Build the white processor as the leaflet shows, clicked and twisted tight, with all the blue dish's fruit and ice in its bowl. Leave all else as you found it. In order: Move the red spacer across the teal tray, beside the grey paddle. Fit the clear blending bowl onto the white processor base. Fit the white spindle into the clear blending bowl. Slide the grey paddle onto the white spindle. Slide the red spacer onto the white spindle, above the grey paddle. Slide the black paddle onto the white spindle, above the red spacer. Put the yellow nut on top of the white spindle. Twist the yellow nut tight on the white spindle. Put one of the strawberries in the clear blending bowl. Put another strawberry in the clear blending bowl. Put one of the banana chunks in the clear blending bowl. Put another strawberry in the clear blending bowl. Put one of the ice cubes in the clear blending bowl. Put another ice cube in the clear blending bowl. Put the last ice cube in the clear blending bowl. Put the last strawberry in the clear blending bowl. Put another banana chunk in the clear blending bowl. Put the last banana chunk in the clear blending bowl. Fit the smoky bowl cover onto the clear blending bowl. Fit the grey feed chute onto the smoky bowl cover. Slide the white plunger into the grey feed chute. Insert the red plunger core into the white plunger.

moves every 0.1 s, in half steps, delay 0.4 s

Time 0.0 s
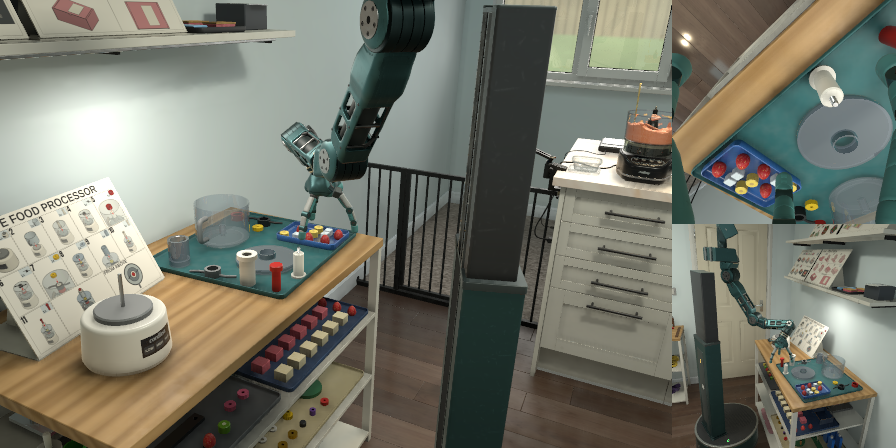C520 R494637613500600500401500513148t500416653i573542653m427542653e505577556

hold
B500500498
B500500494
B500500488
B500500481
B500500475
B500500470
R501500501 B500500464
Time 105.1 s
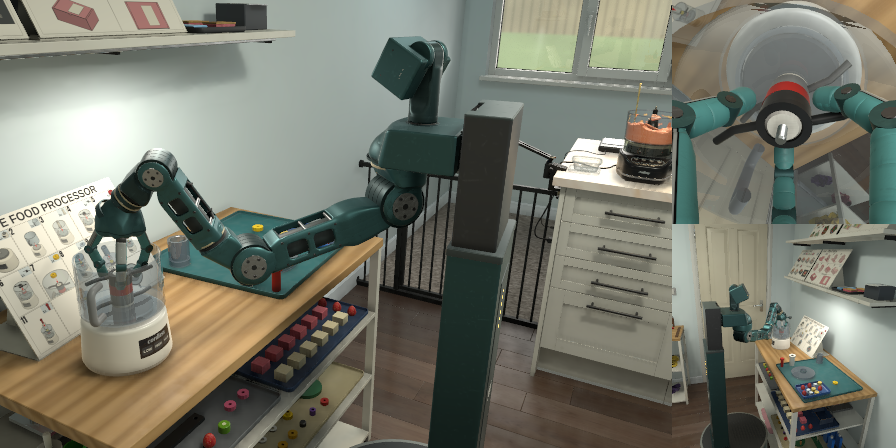C520 R395629515489599499598511485055t500465652i531518652m469518652e458625528

R500388503
R498378513500502500500
R497380527500506500500
R493394555500512500500
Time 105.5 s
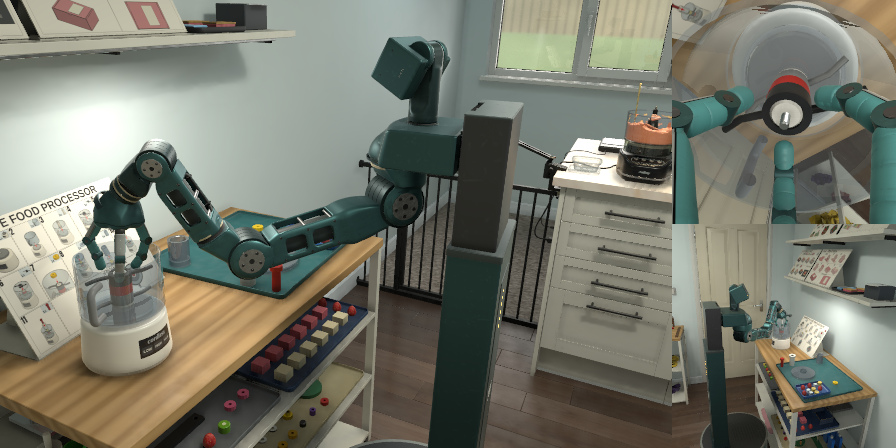C520 R395621515489599499598511485056t500464652i532518652m469518652e455615527

R491414582500518500500
R487442604500522497500
R487470618500524497500
R486492624499526499500
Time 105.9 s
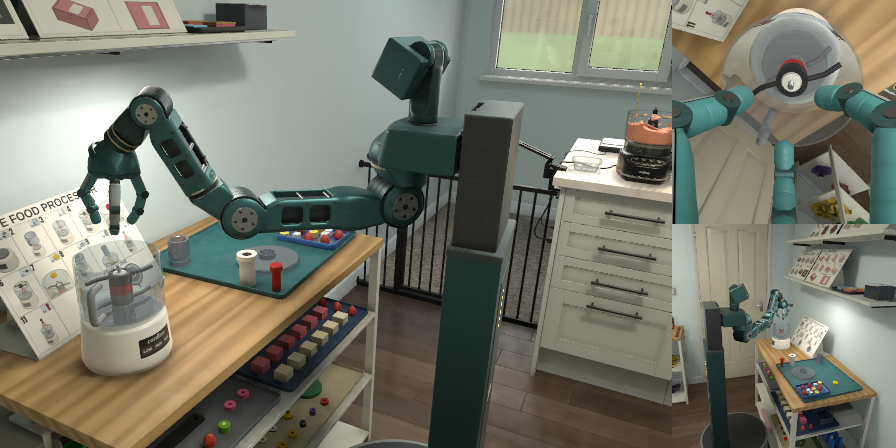C520 R394595519489599500598511482056t500464652i531518652m469518652e453591530

R488504625499526499500
R493510626501526499500
R499516626501526499500
R505522623500526497500
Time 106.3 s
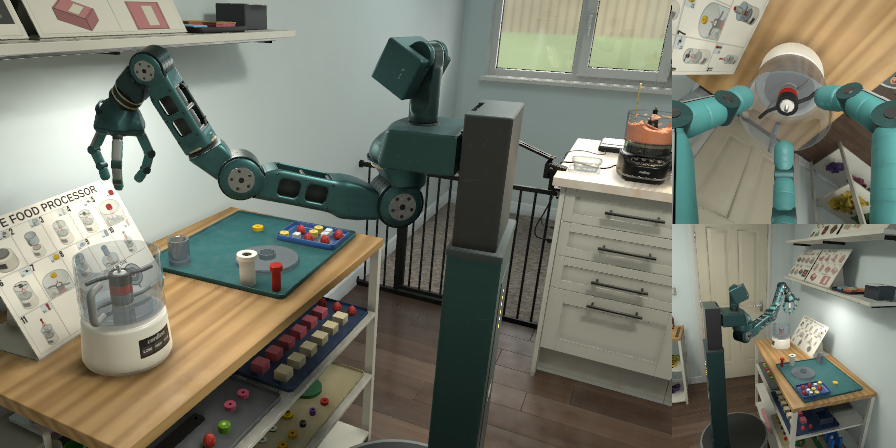C520 R392584542491600501593509465056t500464652i532518652m469518652e451582545

R509526622500526497500
R513530621499526499500
R518534620500524500500
R523540617501524499500
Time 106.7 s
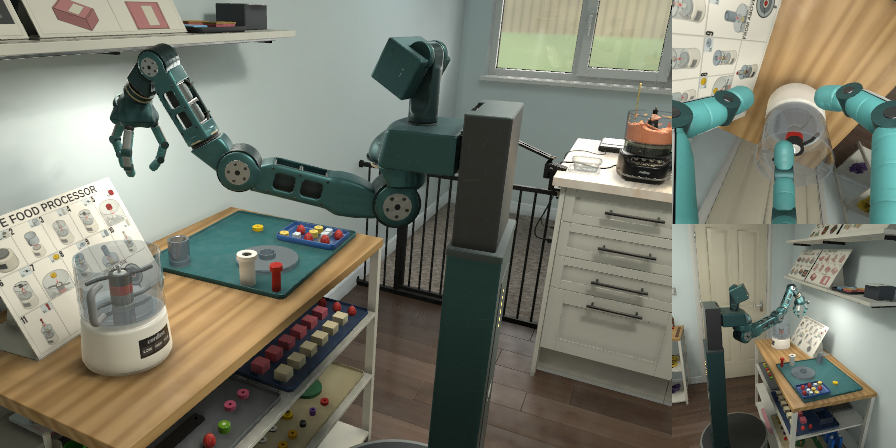C520 R392587570493600502585507448056t500464652i532518652m469518652e450584561

R529544614500524497500
R534548610499524499500
R539550608499524499500
R542554605500522497500
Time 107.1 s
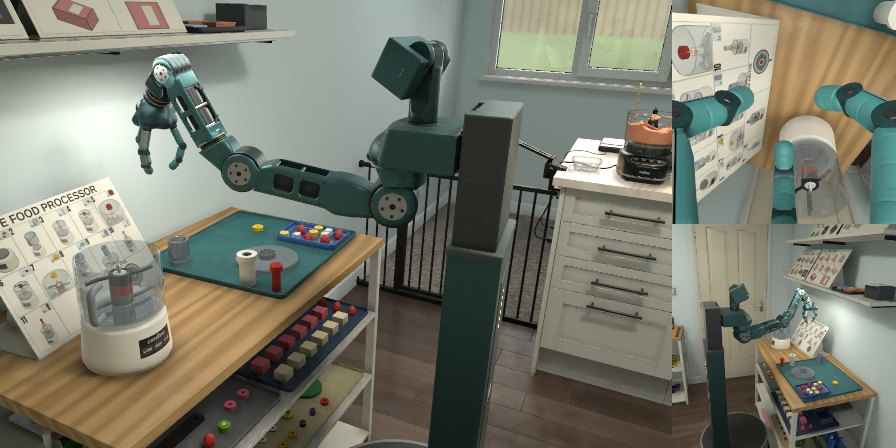C520 R395594596494600503573506432056t500464652i532518652m469518652e451591577

R545556602500522497500
R547558601499522499500
R547558601499522499500
R547558601499522499500
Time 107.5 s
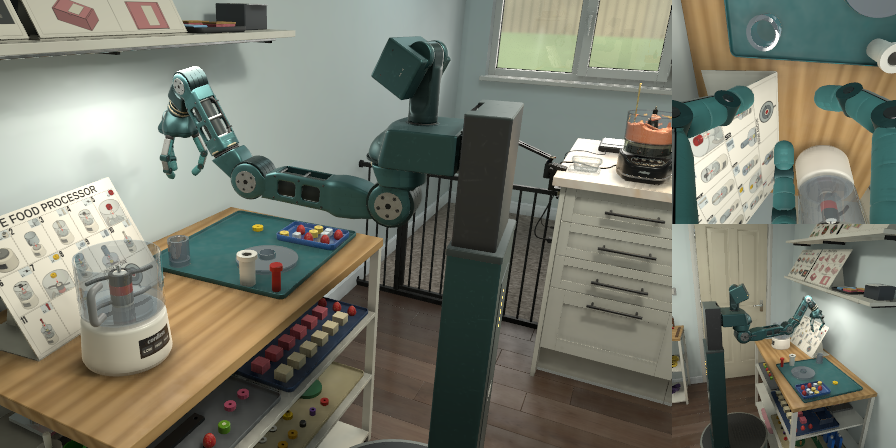C520 R404604620496600502560504420056t500464652i532518652m469518652e455601591

R547558601501522499500
R548558600501522499500
R548558600499522499500
R547558601499522499500
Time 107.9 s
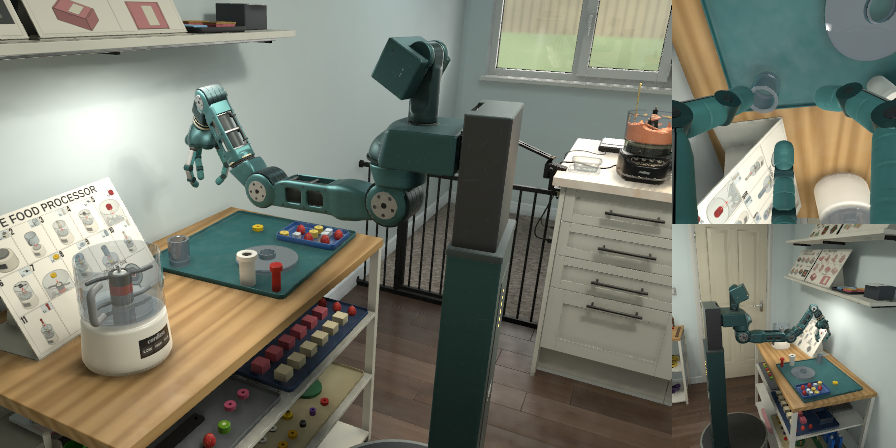C520 R414617642498600502546502411056t500464652i532518652m469518652e462610604

R547558601500522500500
R547558601500522500500
R545558600500522500500
R540560588501520499500
